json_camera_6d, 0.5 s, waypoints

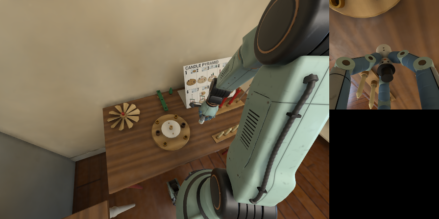R 226 53 710, -3 58 82, 60 -64 48, 14, tips 0 -13 145, 14 8 146, -13 8 146. Base. Camera 725, 0 -58 -81
{"arm": {"position": [0.226, 0.053, 0.710], "rotation": [-0.799, -0.504, 0.328, 0.601, -0.643, 0.475], "gripper": 0.014, "thumb": [0.000, -0.013, 0.145], "index": [0.014, 0.008, 0.146], "middle": [-0.013, 0.008, 0.146]}, "base": [0.000, 0.000, 0.000]}

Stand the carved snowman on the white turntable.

{"arm": {"position": [0.196, 0.058, 0.701], "rotation": [-0.961, -0.247, 0.123, 0.273, -0.784, 0.558], "gripper": 0.000, "thumb": [0.000, -0.004, 0.141], "index": [-0.001, 0.001, 0.138], "middle": [0.001, 0.000, 0.138]}, "base": [0.000, 0.000, 0.000]}
